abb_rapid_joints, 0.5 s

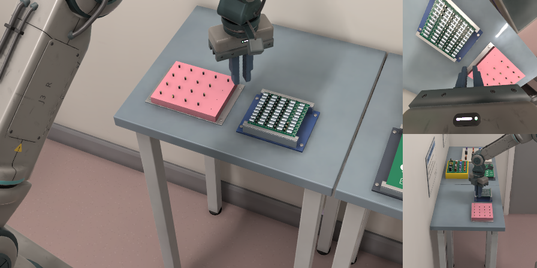R joints 2 45 -4 82 4 54 120, 654 -49 866, 0 0 -100, -80 60 0, 13. Torso joints 474. Camera -48 -481 1651, 52 40 -76, 56 -83 -5
MoveAbsJ [1.8,44.6,-4.5,82.2,3.7,53.6,119.8], vmax, fine, tool0;
g_MoveTo 12.6;
Set_torso [473.8];

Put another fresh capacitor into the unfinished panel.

MoveAbsJ [-7.9,47.2,-14.6,81.4,13.5,53.0,158.2], vmax, fine, tool0;
